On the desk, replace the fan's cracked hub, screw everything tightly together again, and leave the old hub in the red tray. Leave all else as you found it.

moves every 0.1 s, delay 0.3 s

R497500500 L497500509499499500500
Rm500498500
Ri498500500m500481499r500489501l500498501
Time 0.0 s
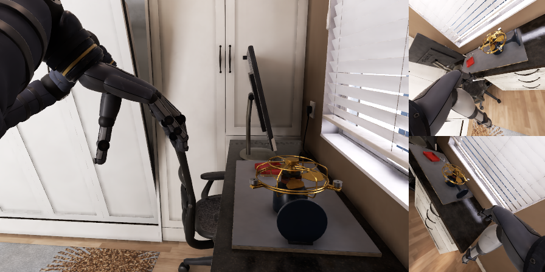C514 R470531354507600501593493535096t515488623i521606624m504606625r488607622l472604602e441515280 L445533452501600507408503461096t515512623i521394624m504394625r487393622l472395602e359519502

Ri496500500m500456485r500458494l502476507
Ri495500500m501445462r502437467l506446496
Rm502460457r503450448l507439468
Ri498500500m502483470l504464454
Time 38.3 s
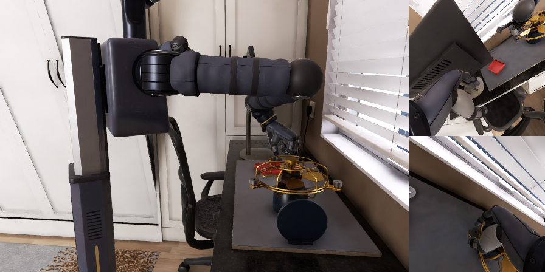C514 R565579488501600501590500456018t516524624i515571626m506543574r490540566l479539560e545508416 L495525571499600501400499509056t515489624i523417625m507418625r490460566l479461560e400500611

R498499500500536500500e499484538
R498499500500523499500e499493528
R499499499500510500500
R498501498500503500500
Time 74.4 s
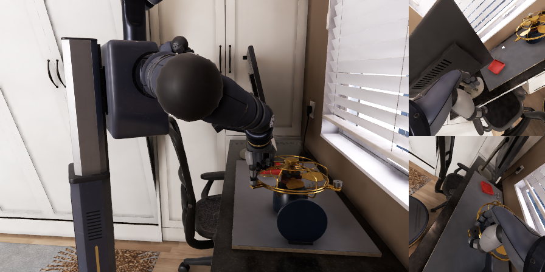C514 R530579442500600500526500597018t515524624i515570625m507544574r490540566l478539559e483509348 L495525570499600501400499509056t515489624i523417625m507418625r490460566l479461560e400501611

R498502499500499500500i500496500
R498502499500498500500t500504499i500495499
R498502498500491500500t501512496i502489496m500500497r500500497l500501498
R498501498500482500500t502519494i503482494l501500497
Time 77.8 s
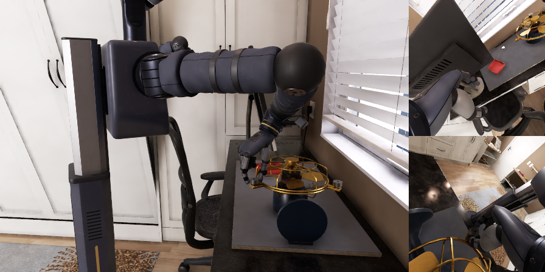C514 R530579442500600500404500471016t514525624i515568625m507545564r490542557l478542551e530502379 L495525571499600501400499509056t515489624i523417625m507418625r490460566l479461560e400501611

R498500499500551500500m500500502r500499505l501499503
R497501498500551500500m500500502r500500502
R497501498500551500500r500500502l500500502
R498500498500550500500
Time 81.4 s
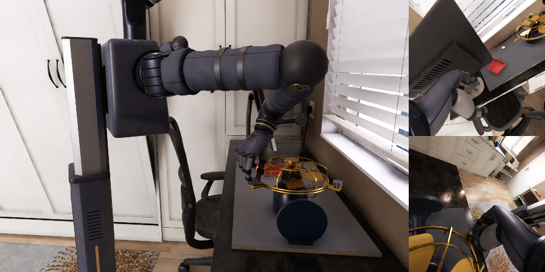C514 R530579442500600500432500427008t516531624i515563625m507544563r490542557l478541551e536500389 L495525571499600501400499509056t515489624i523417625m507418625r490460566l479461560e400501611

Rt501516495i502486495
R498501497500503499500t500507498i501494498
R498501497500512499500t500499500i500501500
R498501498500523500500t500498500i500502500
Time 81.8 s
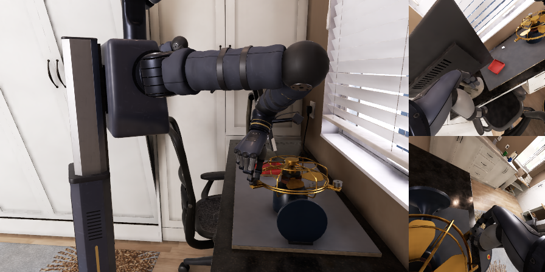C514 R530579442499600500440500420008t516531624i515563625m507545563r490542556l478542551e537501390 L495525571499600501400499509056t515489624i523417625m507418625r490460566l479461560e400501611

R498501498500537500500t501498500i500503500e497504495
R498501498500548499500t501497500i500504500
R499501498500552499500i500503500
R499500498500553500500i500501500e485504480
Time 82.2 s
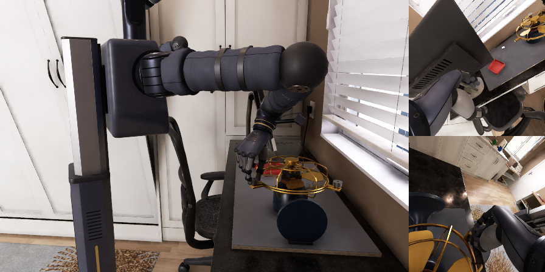C514 R529579442499600500423500436012t515528624i515565625m507545563r490542556l478542551e535501387 L495525571499600501400499509056t515489624i523417625m507418625r490460566l479461560e400501611

R499501498500553500500t500499500i500501500m500499504r500500502l501498502
R499501498500552500500t499498500m500498507r500498506l500499502
R498500498500551500500i500502500m500498508l501498505
R498500498500551500500m500500506r500499503
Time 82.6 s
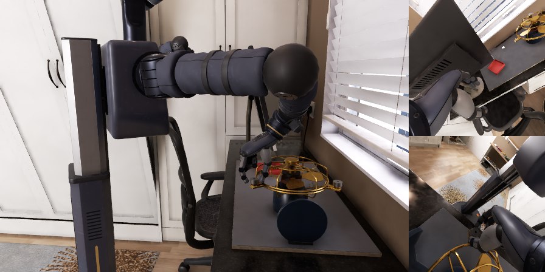C514 R530579442500600500400500509016t516525624i515568625m507545563r490542556l478542551e526503374 L495525570499600501400499509056t515489624i523417625m507418625r490460566l479461560e400501611

R497501498500551499500m500500502r500500502
R497501498500551499500m500500502r500500502l500500502
R498500499501549500500m500500502
R498500499501546500500r500500502l500500502
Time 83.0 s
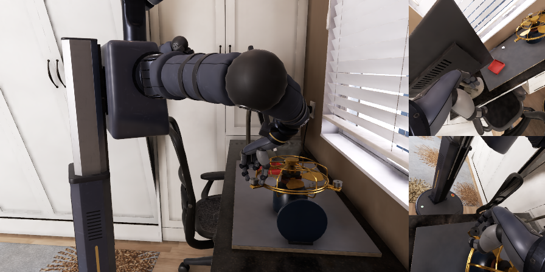C514 R530579442500600499436500577018t515524624i515570625m507543572r490540562l479539556e508507359 L495525570499600501400499509056t515489624i523417625m507418625r490460566l479461560e400501611

R497501500500539500500r500500502
R497501500500531500500l501500502e506502503
R498501499501519500500
hold
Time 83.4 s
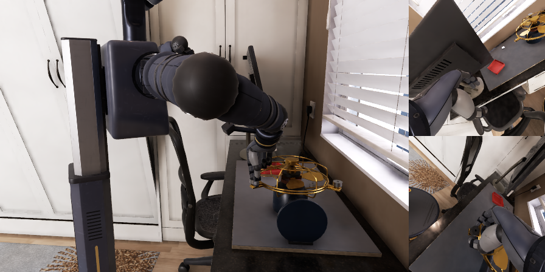C514 R530579441500600500503500600018t515523624i515570625m507543574r490540564l478539558e489508350 L495525570499600501400499509056t515489624i523417625m507418625r490460566l479461560e400501611

hold
hold
R498501499t500504500i500497500
R498501500
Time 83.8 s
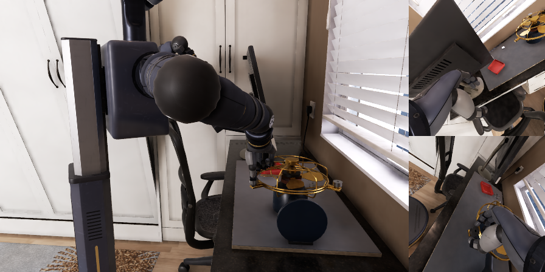C514 R530579442500600500526500597018t515523624i515570625m507543574r490540566l479539559e482509348 L495525570499600501400499509056t515489624i523417625m507418625r490460566l479461560e400501611

R498501499500499500500t500504500
Rt500503500i500497500
R498501498500499500500t500503500
R498501499500497500500t500503500i500497500
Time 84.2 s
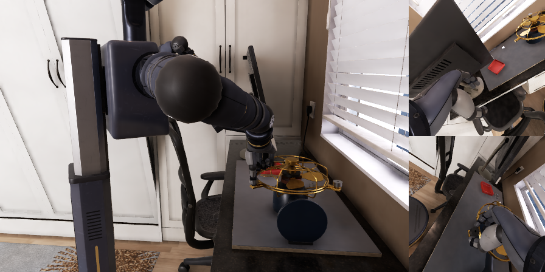C514 R530579442500600500525500597014t515527624i515568625m507543574r490540566l479539559e483509348 L495525570499600501400499509056t515489624i523417625m507418625r490460566l479461560e400501611

R498501499499488500500t500499500i500501500
R498501499499478500500t500506499i500495499l500500499
R499501499500467500500t501514496i502487496m500500497r500500497l500500497
R499501498500457500500t502519494i503482494
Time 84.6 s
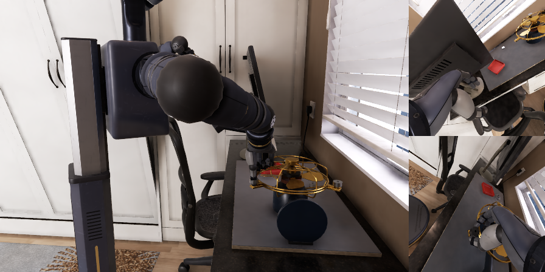C514 R530579442500600500521500598011t515528624i515566625m507543574r490540566l479539559e483509348 L495525570499600501400499509056t515489624i523417625m507418625r490460566l479461560e400501611

R499501499500452500500t501517494m500500497r500500497l501500497
R498501499500450501500i502482495m500500497r500500497l501501498e569491535
R498501499500448501500t500516495m500500497l501501498
R498501499500448500500m500500497r500500497l500500498e565490547 Le520500503
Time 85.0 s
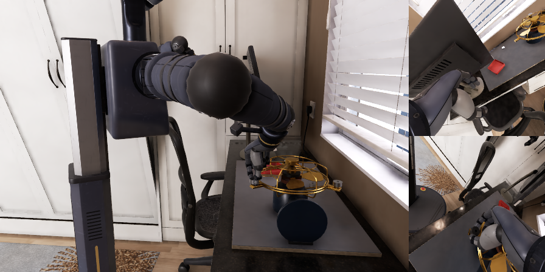C514 R530579442500600499467501594007t516532624i516565625m507543571r490540563l479539557e494508351 L495525570499600501400499509056t515489624i523417625m507418625r490460566l479461560e400501611

R498501499500449500500i503483494m500500497l500500498
R498500499500449500500t500518494m500500497r500501497l500500498
R498501499500448500500e549493554
R498501499499448499500m500501497r500501498l500501498
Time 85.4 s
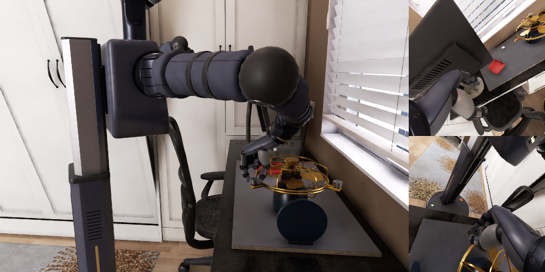C514 R530579442500600500406500535007t516531624i515564625m507544567r490540560l479540554e518505366 L495525570499600501400499509056t515489624i523417625m507418625r490460566l479461560e400501611

R498501499499449499500
R497501499499450500500e531495548
R498501498500458500500r500501499l500501499
R498501498500469500500
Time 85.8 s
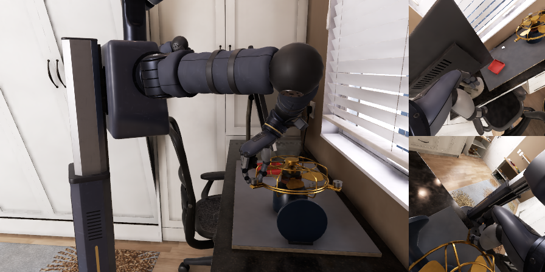C514 R530579442500600500409500458008t516531624i515563625m507544563r490541557l478541551e532502381 L495525571499600501400499509056t515489624i523417625m507418625r490460566l479461560e400501611

R498501498499482500500
hold
hold
Rt499515495i502486495r500501500
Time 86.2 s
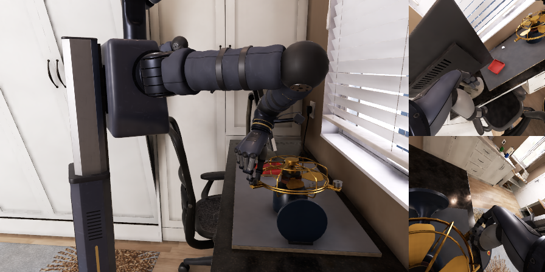C514 R530579442500600500438500422008t516531624i515563625m507544563r490542556l478542551e536501389 L495525571499600501400499509056t515489624i523417625m507418625r490460566l479461560e400501611

R497501498500503499500t500506498i501494498
R498501498500512499500t500499500i500501500r500499500
R498500499500523500500t500499500i500502500r500499500
R498500499500536500500t501498500i500503500e497503494
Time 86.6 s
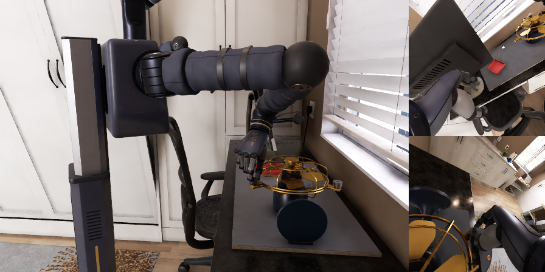C514 R530579442500600500439500421009t516530624i515563624m507544563r490543556l478542551e537501390 L495525571499600501400499509056t515489624i523417625m507418625r490460566l479461560e400501611

R498501498500547500500t501498500i500504500
R499501498500552499500i500503500e488504482
R499501498500552499500t500499500i500501500
R499501498500552500500t500497500i500501500m500499505r500500503l501498502
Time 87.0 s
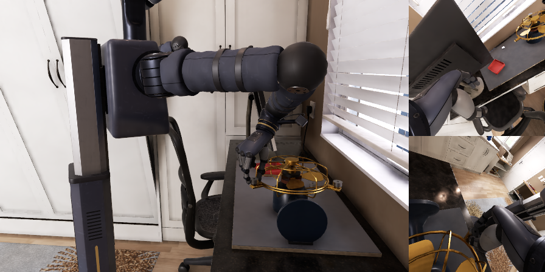C514 R530579442500600500412500452013t516527624i515566625m507544563r490542556l478542550e534502385 L495525571499600501400499509056t515489624i523417625m507418625r490460566l479461560e400501611

R498501498501551500500t499497500m500500506r500499504l501498505
R498500499500551500500i500501501m499500507r500499507l500499504e478504481
R498500499500551500500i500501501m499500506l499501504
R498501498500551500500m500500502r500499504l500499504
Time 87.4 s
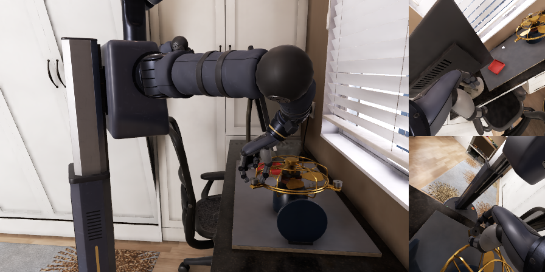C514 R530579442500600500404500529016t516525624i515569625m507544566r490542558l478540552e522504370 L495525570499600501400499509056t515489624i523417625m507418625r490460566l479461560e400501611

R497501498500551500500m500500502r500500502l501499504
R497501499500549500500m500500502r500500502
R498500499500546499500e485503495
R498500499500539500500m500500502
